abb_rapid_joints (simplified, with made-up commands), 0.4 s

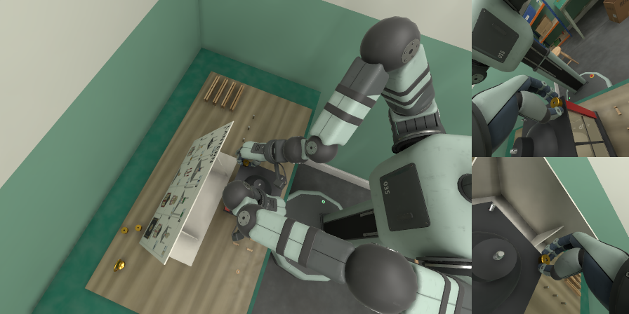R joints 139 5 39 121 53 11 33, 496 -124 192, 7 -2 -100, 94 -33 7, 14, tips 12 25 104, 21 51 106, 4 52 105, -9 36 46. L joints 123 -7 21 76 -30 -86 -127, 420 33 192, -8 -1 -100, 100 2 -8, 15, tips 13 -24 104, 20 -53 105, 5 -51 105, -8 -37 46. Torso joints 728. Base. Camera 572 147 880, -6 -38 -92, -100 -5 8
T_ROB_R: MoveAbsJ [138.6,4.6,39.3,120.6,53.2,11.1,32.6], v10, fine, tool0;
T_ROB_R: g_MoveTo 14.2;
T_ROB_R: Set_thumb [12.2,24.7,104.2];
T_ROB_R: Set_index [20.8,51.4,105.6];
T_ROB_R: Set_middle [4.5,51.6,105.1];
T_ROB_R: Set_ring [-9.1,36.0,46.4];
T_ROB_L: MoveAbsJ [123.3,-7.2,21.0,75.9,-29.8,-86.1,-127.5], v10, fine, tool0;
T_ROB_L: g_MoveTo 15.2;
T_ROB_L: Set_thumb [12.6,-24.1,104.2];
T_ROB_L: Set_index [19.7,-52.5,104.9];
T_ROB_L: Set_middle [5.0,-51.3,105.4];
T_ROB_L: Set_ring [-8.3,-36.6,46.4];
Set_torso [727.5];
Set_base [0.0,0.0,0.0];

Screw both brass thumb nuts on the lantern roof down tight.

T_ROB_R: MoveAbsJ [138.6,4.6,39.2,120.8,53.2,11.3,32.7], v10, fine, tool0;
T_ROB_R: g_MoveTo 0.2;
T_ROB_R: Set_thumb [15.0,36.4,101.0];
T_ROB_R: Set_index [17.8,42.4,102.6];
T_ROB_R: Set_middle [4.4,45.6,102.6];
T_ROB_R: Set_ring [-9.1,36.0,46.3];
T_ROB_L: MoveAbsJ [123.3,-7.2,21.1,75.8,-29.8,-86.2,-127.4], v10, fine, tool0;
T_ROB_L: g_MoveTo 0.0;
T_ROB_L: Set_thumb [10.8,-32.3,102.2];
T_ROB_L: Set_index [19.0,-48.7,104.1];
T_ROB_L: Set_middle [5.0,-45.5,102.7];
T_ROB_L: Set_ring [-8.3,-36.6,46.3];
Set_base [-0.1,0.0,0.0];
